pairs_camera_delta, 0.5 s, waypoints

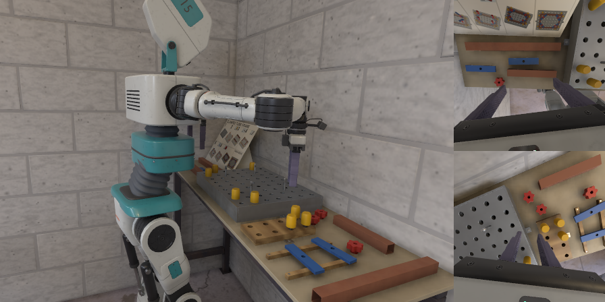R 226 103 998, -4 98 20, -11 19 -97, 43. L -163 -33 1516, -4 98 19, 54 18 -82, 128. Base. Camera 424, 3 -98 -19

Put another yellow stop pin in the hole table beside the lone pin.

R: position x=+9 y=+56 z=-43 rotation rx=-0.4 ry=+0.1 rz=+0.0 | L: position x=+0 y=+0 z=+0 rotation rx=+0.1 ry=+0.0 rz=+0.0 | base forward=+0 left=+0 turn_left=+0.0
